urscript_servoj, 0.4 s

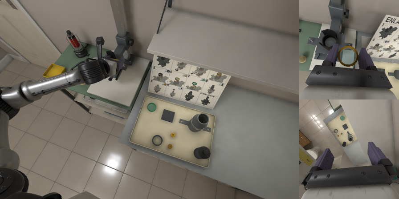R joints 125 6 -92 57 -59 100 -20, 554 18 711, 6 15 -99, 97 -23 2, 94. L joints 30 62 -44 120 18 -61 -118, 539 350 289, 80 6 -59, 8 -100 0, 55. Torso joints 631. Base. Head 24 66. Camera 214 24 817, 37 17 -91, 41 -91 0
servoj([2.1744, 0.1061, -1.6141, 1.0031, -1.0215, 1.7409, -0.3577]) # right
rq_move(0) # right
servoj([0.5199, 1.0872, -0.7766, 2.0921, 0.3210, -1.0643, -2.0562]) # left
rq_move(106) # left
set_torso([0.631])
set_base([0.000, 0.000, 0.0000])
set_head([0.4198, 1.1518])

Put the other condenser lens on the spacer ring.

servoj([0.5993, 1.1371, -0.7745, 1.8763, 0.4925, -0.8735, -2.2104]) # left
rq_move(133) # left
set_base([0.000, 0.000, -0.0001])
